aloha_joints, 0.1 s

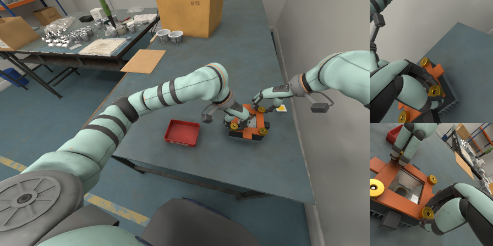R joints 85 54 -60 90 121 -72 -10, 582 -90 85, 0 -1 -100, 20 98 -1, 19, tips 13 25 104, 18 57 105, 3 57 105. L joints 73 39 -45 112 99 -89 26, 476 -5 86, 0 1 -100, -23 97 1, 19, tips 13 -24 104, 18 -56 105, 3 -57 105. Torso joints 132. Base. Camera 214 32 465, 49 29 -82, 36 -92 -11
[1.272, 0.687, -0.779, 1.950, 1.730, -1.560, 0.456, 0.24, 0.013, -0.024, 0.104, 0.018, -0.056, 0.105, 0.003, -0.057, 0.105, 1.479, 0.951, -1.039, 1.564, 2.107, -1.260, -0.180, 0.24, 0.013, 0.025, 0.104, 0.018, 0.057, 0.105, 0.003, 0.057, 0.105, 0.132, 0.000, 0.000, 0.000]

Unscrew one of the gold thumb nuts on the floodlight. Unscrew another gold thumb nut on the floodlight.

[1.306, 0.698, -0.871, 2.093, 1.438, -1.675, 1.162, 0.06, 0.014, -0.042, 0.098, 0.017, -0.044, 0.102, 0.003, -0.050, 0.102, 1.521, 0.801, -1.003, 1.274, 2.470, -1.665, -0.650, 0.06, 0.015, 0.042, 0.098, 0.017, 0.044, 0.101, 0.004, 0.051, 0.103, 0.132, 0.000, 0.000, 0.000]
